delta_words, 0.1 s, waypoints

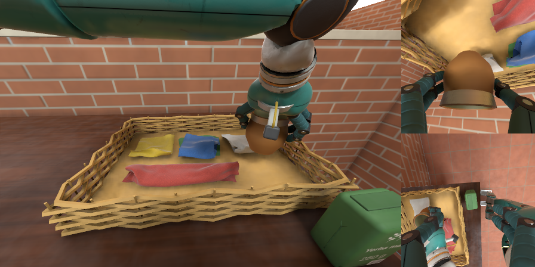R 249 -12 112, 0 100 1, 4 1 -100, 89, tips 0 -54 146, 12 52 147, -12 52 147. L 155 139 279, 28 80 53, -88 0 47, 80, tips 0 50 146, 12 -48 147, -12 -47 146. Base. Head 0 29. Camera 263, 0 48 88, 100 0 0

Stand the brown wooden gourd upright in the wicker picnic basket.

R away 1 ccw 1 close 1t500500500i500500500m500500500 L right 1 down 23 near 1 tipaway 0 close 15t500483499i500513499m500513499 B500500500 E500498
